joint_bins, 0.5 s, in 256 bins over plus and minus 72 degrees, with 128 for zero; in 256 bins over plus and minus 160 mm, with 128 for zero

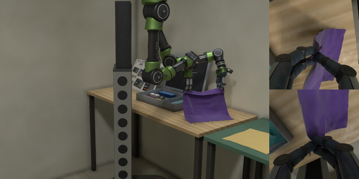R joints -36 -9 118 36 -90 122, 321 34 194, 0 0 -100, 19 -98 0, 0, tips 0 -5 144, 12 6 146, -12 3 145. L joints -8 15 90 38 -89 114, 567 81 193, 0 -1 -100, 19 -98 1, 0, tips 0 7 144, 12 -5 146, -12 -4 146. Torso joints 774. Base. Camera -64 -2204 712, 1 97 -23, 100 -1 0

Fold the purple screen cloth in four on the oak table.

113 135 109 123 147 133 0 128 128 128 128 128 128 128 128 128 140 123 122 130 129 112 0 128 128 128 128 128 128 128 128 128 128 128 128 128
